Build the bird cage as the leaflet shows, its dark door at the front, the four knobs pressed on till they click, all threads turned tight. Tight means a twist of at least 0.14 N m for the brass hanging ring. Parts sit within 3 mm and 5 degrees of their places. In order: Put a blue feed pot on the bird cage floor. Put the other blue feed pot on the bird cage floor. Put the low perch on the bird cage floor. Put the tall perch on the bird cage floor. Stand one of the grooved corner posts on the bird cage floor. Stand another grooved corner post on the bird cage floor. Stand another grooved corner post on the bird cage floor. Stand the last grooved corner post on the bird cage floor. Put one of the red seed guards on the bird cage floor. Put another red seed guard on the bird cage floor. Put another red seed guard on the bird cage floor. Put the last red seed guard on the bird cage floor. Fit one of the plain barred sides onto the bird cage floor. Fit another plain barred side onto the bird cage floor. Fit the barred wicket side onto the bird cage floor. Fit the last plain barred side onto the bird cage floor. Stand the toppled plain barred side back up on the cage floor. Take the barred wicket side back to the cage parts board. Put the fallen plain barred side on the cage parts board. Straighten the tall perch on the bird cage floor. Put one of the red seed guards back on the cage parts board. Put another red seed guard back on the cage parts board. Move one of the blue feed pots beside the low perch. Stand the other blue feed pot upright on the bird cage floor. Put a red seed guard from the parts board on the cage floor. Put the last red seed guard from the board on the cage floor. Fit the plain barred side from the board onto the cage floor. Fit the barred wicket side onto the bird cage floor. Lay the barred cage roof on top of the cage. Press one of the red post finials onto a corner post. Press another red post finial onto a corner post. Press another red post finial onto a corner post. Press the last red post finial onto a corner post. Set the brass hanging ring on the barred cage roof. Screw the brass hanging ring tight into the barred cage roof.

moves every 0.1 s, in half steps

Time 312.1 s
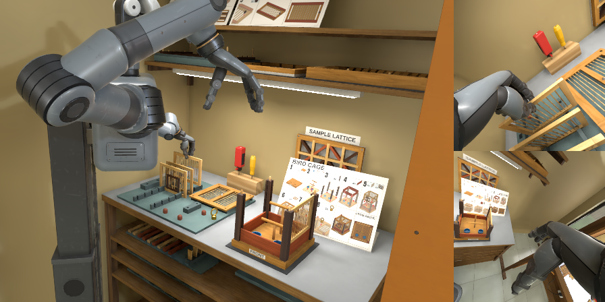C517 R503538470500600500598500521096t517487622i529606623m506607625r482607621e431524397 L458641687503600505438506422001t517461623i524444625m506444625r487464560e369567618

L567452450
L579458441500502500500
L580466440
L581470438499504502500
L581470438
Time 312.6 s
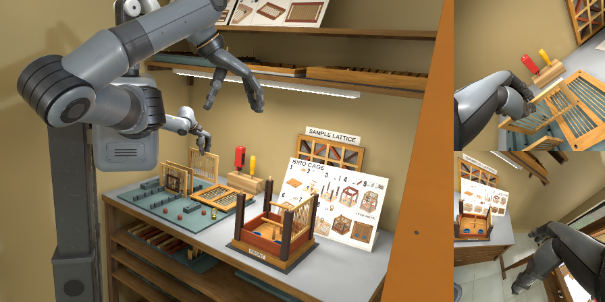C517 R503538470500600500598500521096t517487622i529606623m506607625r482607621e431524397 L480631671503600505436506423001t517461623i524444625m506444625r487464560e375570623

L580468440498502499500e546504532
L578468438498502499500e552500534
L579468437500504500500e558500536
L578466438e564502535
L578464438e569500534
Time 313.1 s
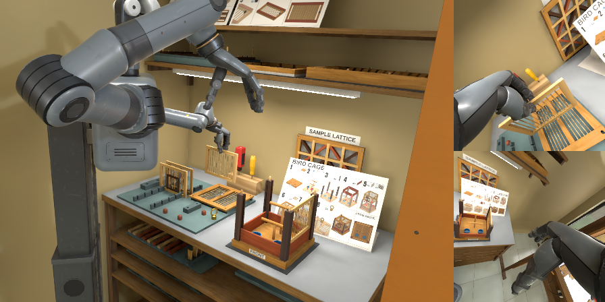C517 R503538470500600500598500521096t517487622i529606623m506607625r482607621e431524397 L501622654503600505435506424001t517461623i524444625m506444625r487464560e390571632

L577464437498502499500
L577464437
L577462437500502500500
L575462439500502500500
L574462438
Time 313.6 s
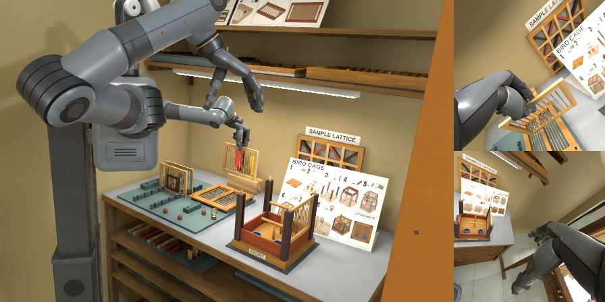C517 R503538470500600500598500521096t517487622i529606623m506607625r482607621e431524397 L522612637503600505434506425001t517461623i524444625m506444625r487464560e413572639

L576464434498504499500
L576464434
L574462433
L573462432500502500500
L570464430
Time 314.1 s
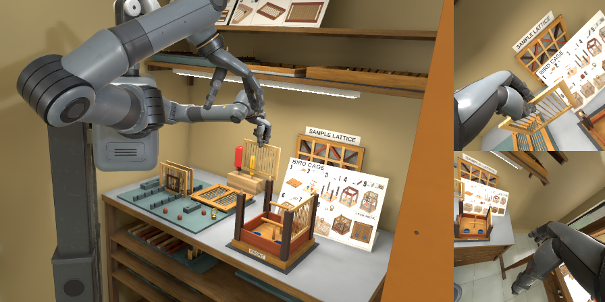C517 R503538470500600500598500521096t517487622i529606623m506607625r482607621e431524397 L543602618503600505432506426001t517461623i524444625m506444625r487464560e441578635

L568464428500502497500
L566466427500502497500
L566468424
L564468423500502500500e586486452
L563472422e580480450
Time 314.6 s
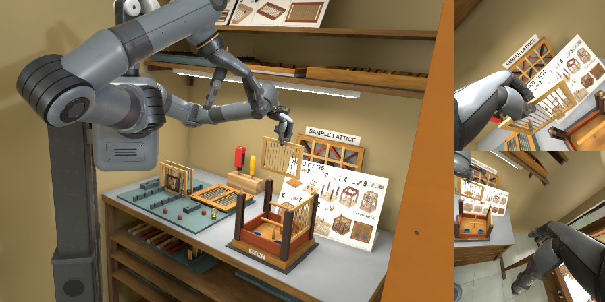C517 R503538470500600500598500521096t517487622i529606623m506607625r482607621e431524397 L561593598504600505432506427001t517461623i524444625m506444625r487464560e466577623

L558486426498502499500e567484450
L549502434
L529518461
L510526487
L500520500
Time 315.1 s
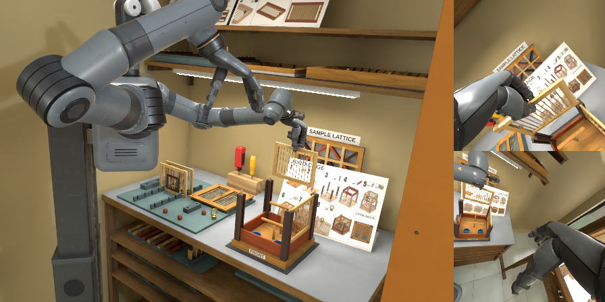C517 R503538469500600500598500521096t517487622i529606623m506607625r482607621e431524397 L570596586504600504431506428001t517461623i524444625m506444625r487464560e478576614

L498506503
hold
hold
hold
L500506497503498500500
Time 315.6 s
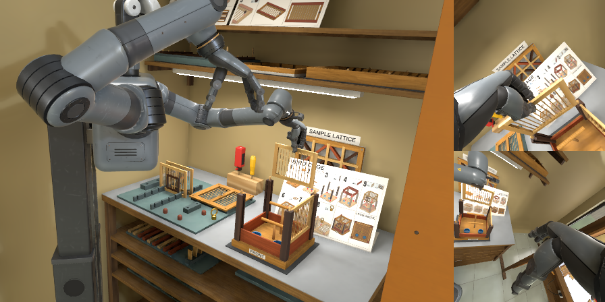C517 R503538469500600500598500521096t517487622i529606623m506607625r482607621e431524397 L570597586504600505431506428001t517461623i524444625m506444625r487464560e477576614

L498510499504494498500
L500512500503494500500
L500512500503494500500
hold
hold
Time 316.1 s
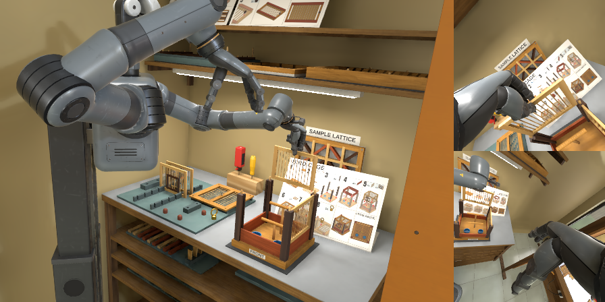C517 R503538469500600500598500521096t517487622i529606623m506607625r482607621e431524397 L570599586505600507434509425001t517461623i524444625m506444625r487464560e478577612

hold
hold
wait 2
L500506500
L500514500
L498516499
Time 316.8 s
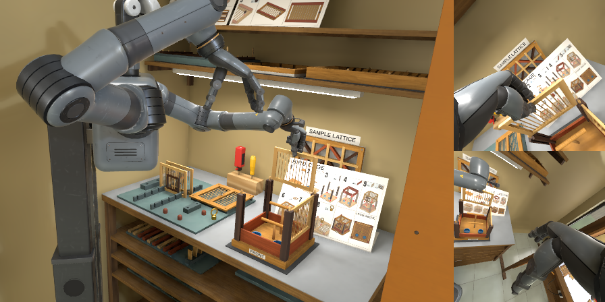C517 R503538469500600500598500521096t517487622i529606623m506607625r482607621e431524397 L570601586505600507434509425001t517461623i524444625m506444625r487464560e477578612

L498514499
L500512500
L500512500
hold
L500502500
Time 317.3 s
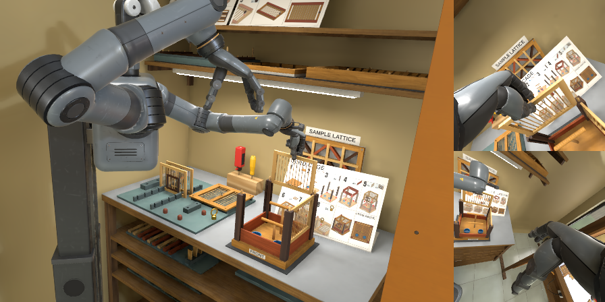C517 R503538469500600500598500521096t517487622i529606623m506607625r482607621e431524397 L570604586505600507434509425001t517461623i524444625m506444625r487464560e477579612

hold
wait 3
L500520500
L500546500
L498568499
L500580500e487522498
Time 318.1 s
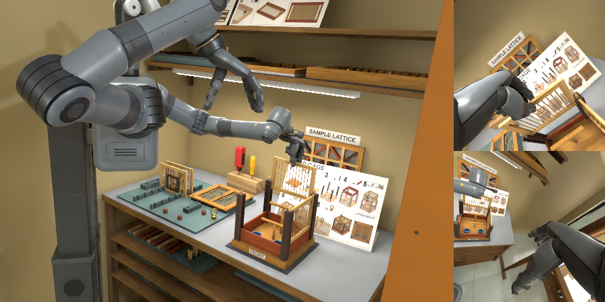C517 R503538469500600500598500521096t517487622i529606623m506607625r482607621e431524397 L570613586505600507434509425001t517461623i524444625m506444625r487464560e475582611

L500586500e488522496
L500582500e488522493
L498570499
L500554500
L498540499
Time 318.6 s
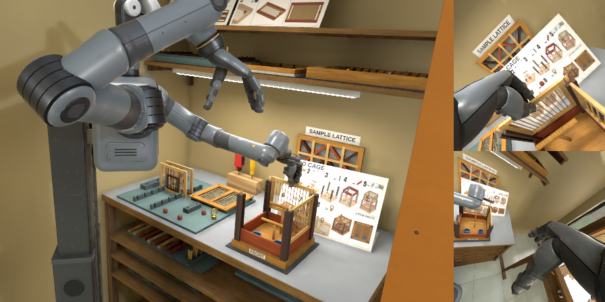C517 R503538470500600500598500521096t517487622i529606623m506607625r482607621e431524397 L570633586505600507434509425001t517461623i524444625m506444625r487464560e472588609

L498528499
L500514500
hold
L500502500
hold
Lt504476490i499513495m500512494
Lt501492497i500504498m500504498
Lt500501500i500499500m500499500
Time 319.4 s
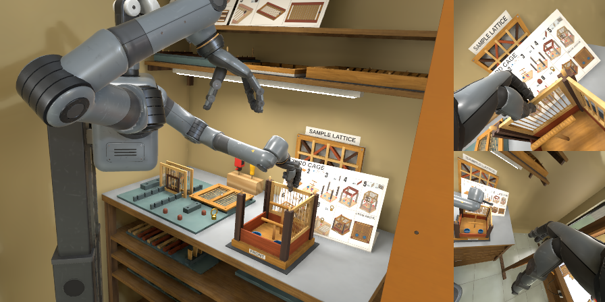C517 R503538469500600500598500521096t517487622i529606623m506607625r482607621e431524397 L570637586505600507434509425001t517462623i524443625m506444625r487464560e472589609

Lt500501500i500499500m500499500
Lt500501500i500498500m500498500
Lt500502500i500498500m500498500
Lt500505500i501495500m500495500r500499501
Lt500507500i501494500m500494500r500498504
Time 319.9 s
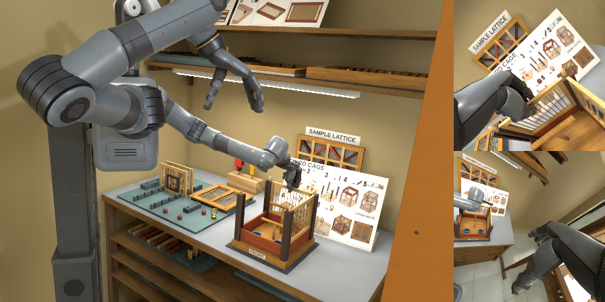C517 R503538469500600500598500521096t517487622i529606623m506607625r482607621e431524397 L570637586505600507434509425009t517465624i525440625m506440625r487464561e472589609

Lt500505500i500496500m500496500
Li500499500r500498504
L500496500r500498503
L500480500
L499458502
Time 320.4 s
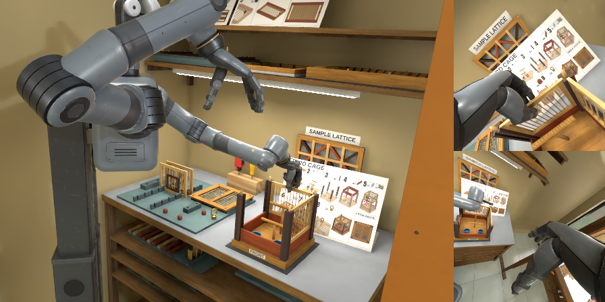C517 R503538469500600500598500521096t517487622i529606623m506607625r482607621e431524397 L570635585505600507434509425017t516470624i525436625m506437625r487460566e472589609

L492442507499506502500
L485434514499514502500e487476538
L474440525498522503500
L465450534496532505500
L460464537496536505500
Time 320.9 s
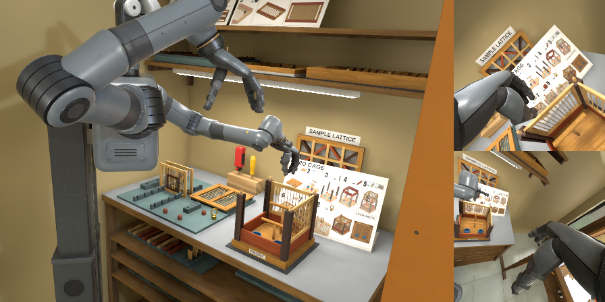C517 R503538469500600500598500521096t517487622i529606623m506607625r482607621e431524397 L565620590504600505423506437017t516470624i525436625m506437625r487460567e466583620

L460472537496536505500
L460478537495536506500
L459482535495536506500
L459486535496536505500e441462543
L459488535498536506500
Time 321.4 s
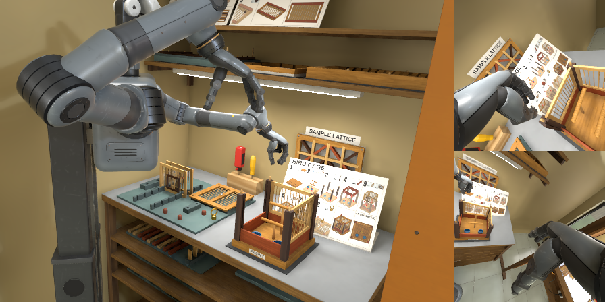C517 R503538469500600500598500521096t517487622i529606623m506607625r482607621e431524397 L554614600500600501406500467017t516470624i525436625m506437625r487460567e449576634

L457492535499536504500
L457494535499536504500
L457496535499536504500
L456498532499536504500
L456500532499536504500
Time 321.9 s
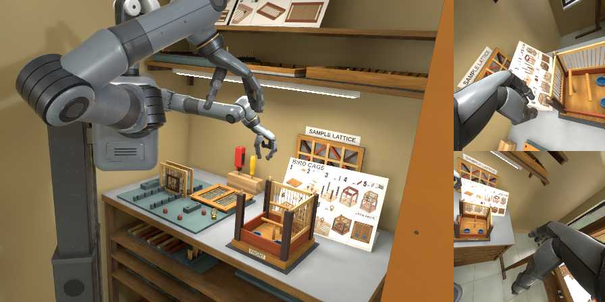C517 R503538470500600500598500521096t517487622i529606623m506607625r482607621e431524397 L541613610496600501400496501017t516470624i525436625m506437625r487460567e434564641

L455500534499536504500
L452502534499536504500
L451506533500536503500
L451508533500536503500
L451508533500536503500
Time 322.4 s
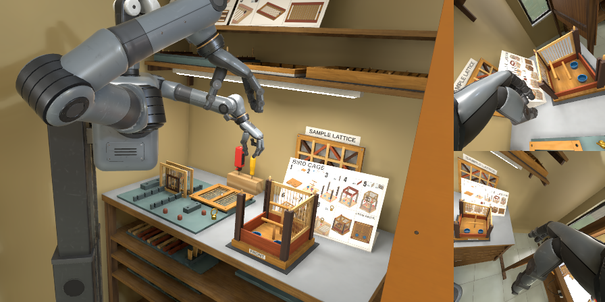C517 R503538470500600500598500521096t517487622i529606623m506607625r482607621e431524397 L528614619494600503407494535017t516470624i525436625m506437625r487460567e422550643

L449508535500536503500
L449510535500536503500
L447512535500538503500
L445512534500536503500
L444514535499536502500
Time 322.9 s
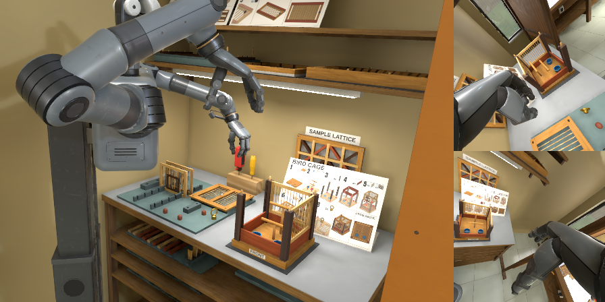C517 R503538470500600500598500521096t517487622i529606623m506607625r482607621e431524397 L514617629495600506424492565017t516470624i525436625m506437625r487460567e415539642

L444516535499538502500e489474494
L441516536499538502500e492474494
L440514537499536502500
L441516536499536502500
L438518536499538502500
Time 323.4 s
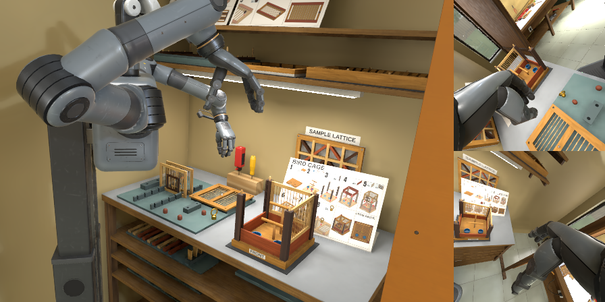C517 R503538469500600500598500521096t517487622i529606623m506607625r482607621e431524397 L498621638497600506451493587017t516470624i525436625m506437625r487460567e413533641

L437518538499538502500
L436516539497536500500
L437516538497536500500
L437518538499536502500
L435518537498536503500
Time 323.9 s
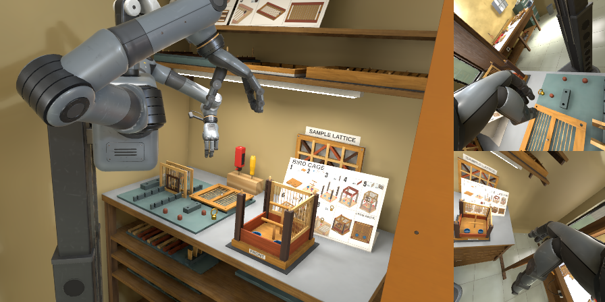C517 R503538470500600500598500521096t517487622i529606623m506607625r482607621e431524397 L481625649500600505484495599017t516470624i525436625m506437625r487460567e412532641

L434516538496538502500
L436516539496538502500
L439518539496536502500
L439518539496536502500
L439518539496536502500
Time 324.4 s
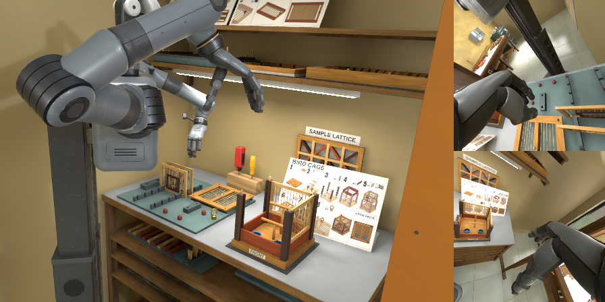C517 R503538470500600500598500521096t517487622i529606623m506607625r482607621e431524397 L464630659500600500519500598017t516470624i525436625m506437625r487460567e410537641

L439518539498536503500
L439518539498536503500
L439522539496536502500
L440528537495534504500
L447536535496532505500
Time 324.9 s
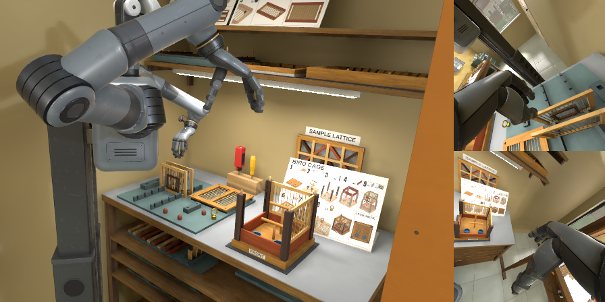C517 R503538469500600500598500521096t517487622i529606623m506607625r482607621e431524397 L447636670498600496551505586017t516470624i525436625m506437625r487460567e408544642

L456544529499528504500
L474542518500516503500
L491536506502506501500
L498520499
L501506498
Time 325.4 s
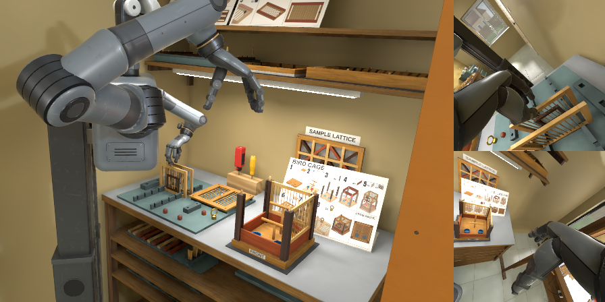C517 R503538470500600500598500521096t517487622i529606623m506607625r482607621e431524397 L440645674496600495562507578017t516470624i525436625m506437625r487460567e407553642

hold
hold
hold
L500518503
L500534503
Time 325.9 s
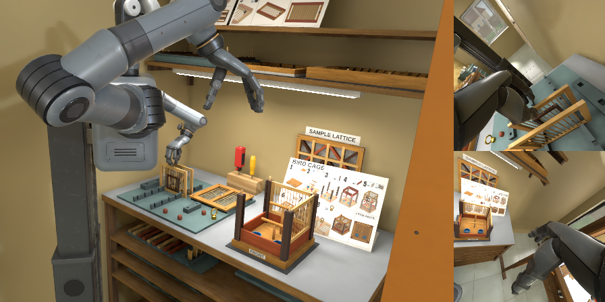C517 R503538469500600500598500521096t517487622i529606623m506607625r482607621e431524397 L440648674496600495562507579017t516470624i525436625m506437625r487460567e408554642

L500538500
L500530500
L500516500
L500504500
hold
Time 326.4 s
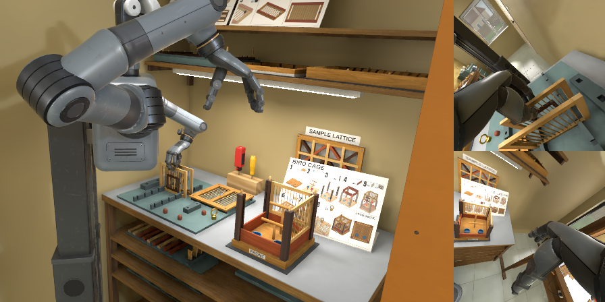C517 R503538470500600500598500521096t517487622i529606623m506607625r482607621e431524397 L440653674496600495562506579017t516470624i525436625m506437625r487460567e409560641

hold
Lt500497500i500503500m500504500
Lt500495500i499506500m500506500
Lm500506500
Lt500495500i499506500m500506500
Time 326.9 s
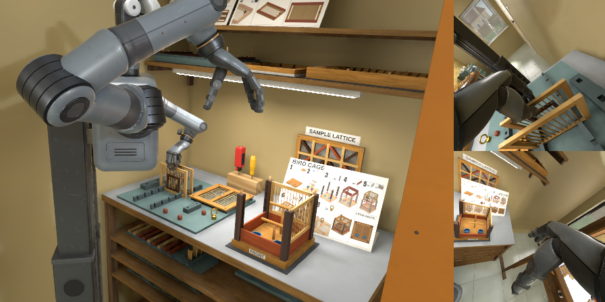C517 R503538470500600500598500521096t517487622i529606623m506607625r482607621e431524397 L440653674496600495562506579007t517466624i525442625m506442625r487460567e409560641

Lt500496500i499506500m500506500
Lt500495500i499506500m500506500
Lt501493498i500504499m500504498
Lt503480492i499508495m500508494r500499498
Lt504469485i499514493m500513491r500500497
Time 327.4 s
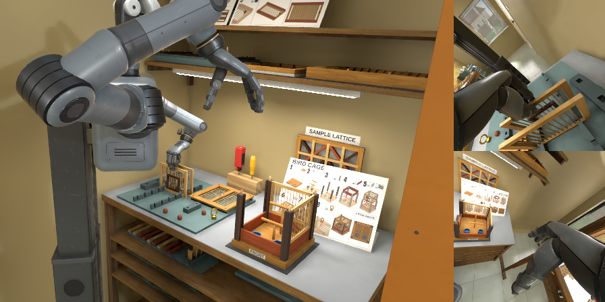C517 R503538470500600500598500521096t517487622i529606623m506607625r482607621e431524397 L440653674496600495562506578002t517463623i524445625m506445625r487460565e409560641

Lt505468484i499515492m500515491r500500497
Li499517493m500517491r500500497
Lr500500497
Lr500500497
Li499517492r500500497
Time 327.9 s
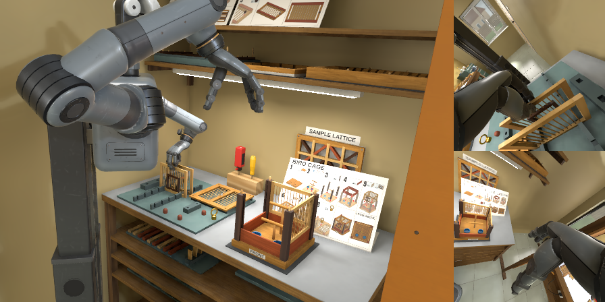C517 R503538469500600500598500521096t517487622i529606623m506607625r482607621e431524397 L440653674496600495562507578001t516462623i524445625m506445625r487460561e409560641

hold
Lt506470485r500504501
hold
hold
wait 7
L500480500
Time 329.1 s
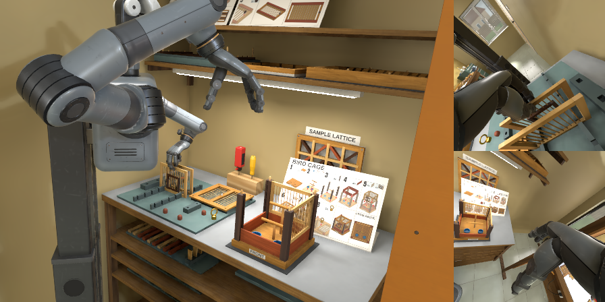C517 R503538470500600500598500521096t517487622i529606623m506607625r482607621e431524397 L440653674496600495562507578001t517462623i524445625m506445625r487464561e409560641

L501460498
L504444491e498442506
L513438480
L528434459497498500500
L541438438496496502500
